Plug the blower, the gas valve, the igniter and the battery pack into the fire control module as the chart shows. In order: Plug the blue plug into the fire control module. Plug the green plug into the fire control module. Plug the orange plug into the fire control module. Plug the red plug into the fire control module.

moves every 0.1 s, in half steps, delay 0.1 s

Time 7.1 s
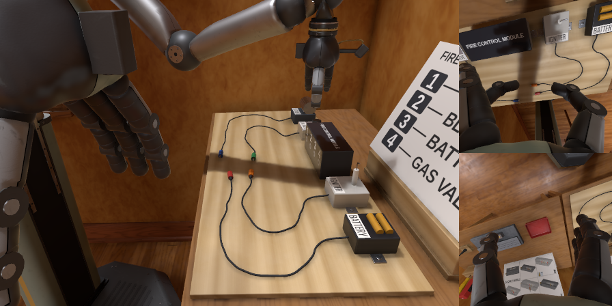C527 R472535297500600500527500596126t500425645i523574647m500574647r477574647e405426297 L548559427500600500473501404049t500534630i523402633m500467632r477402633e469532459

L511488494506516489500
L514484489509524486500i500496496r500496496
L515482485511532483500
L518478480514540481500
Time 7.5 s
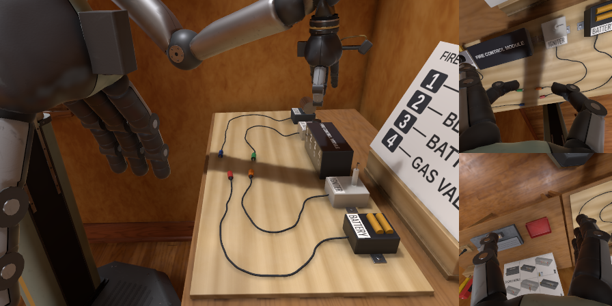C527 R472535297500600500527500596126t500425645i523574647m500574647r477574647e405426297 L551557425510599506459509409049t500534630i523402633m500467632r477402633e470531460

L521476473518548478500
L521474465521554475500i500496496r500496496
L518474458525560474500
L515478452529568474500
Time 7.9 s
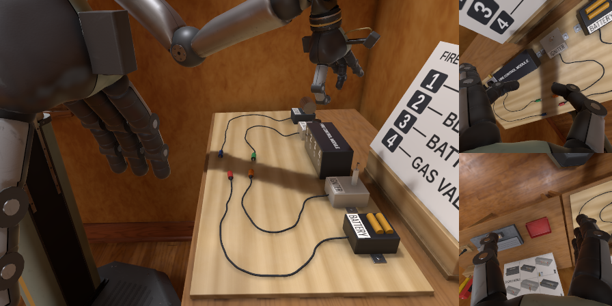C527 R472535297500600500527500596126t500425645i523574647m500574647r477574647e405426297 L556552419527596512435527429049t500534630i523402633m500467632r477402633e472530461

L509482445534572475500
L500488441540576476500
L491498436544582477500i500496496r500496496e518490527
L486504433549586478500
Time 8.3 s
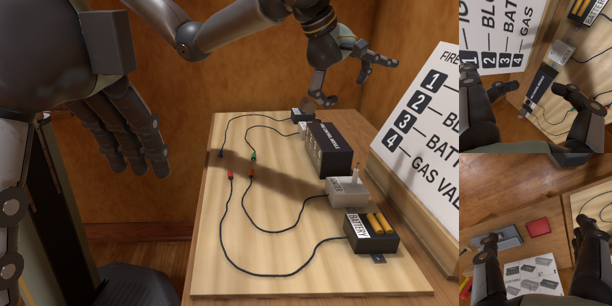C527 R472535297500600500527500596126t500425645i523574647m500574647r477574647e405426297 L559548405555582514418557491049t500534630i523402634m500467632r477402634e476527466

L487500437552590475500
L493486444555594470500
L499472455558598466500e543452559
L498470470563602467500i500496497r500496497
